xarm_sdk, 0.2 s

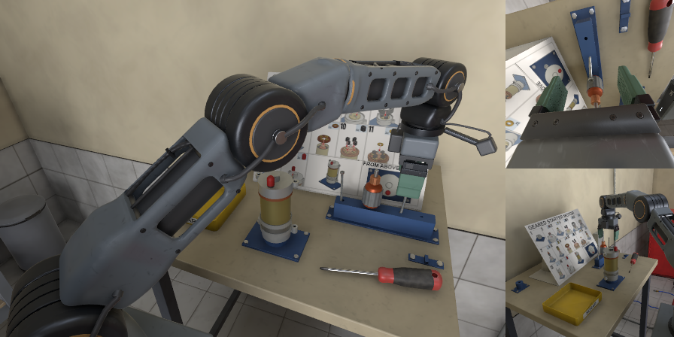R 512 -389 130, 0 0 -100, -100 9 0, 84. Base. Camera -63 -289 471, 80 32 -51, 34 -94 -6
arm.set_servo_cartesian([511.7, -388.5, 130.1, 179.7, 0.1, -95.0])
arm.set_gripper_position(756)
base.move(0.0, 0.0, 0.0)

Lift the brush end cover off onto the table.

arm.set_servo_cartesian([507.1, -379.2, 152.0, 179.8, 0.1, -95.0])
